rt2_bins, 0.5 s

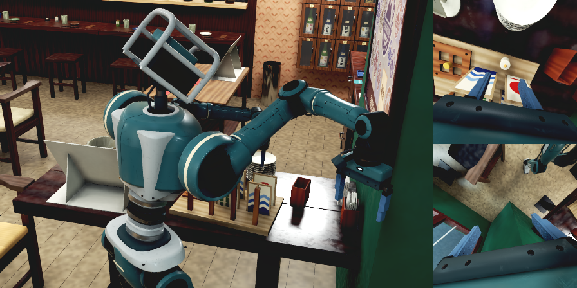R 257 -524 1202, 0 0 -100, 0 100 0, 110. L 596 192 925, 0 0 -100, 55 -83 0, 60. Base. Camera -639 -1062 1800, 58 70 -41, 78 -63 3

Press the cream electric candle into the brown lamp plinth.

0 128 128 128 128 128 128 0 129 130 96 128 127 121 117 128 128 128
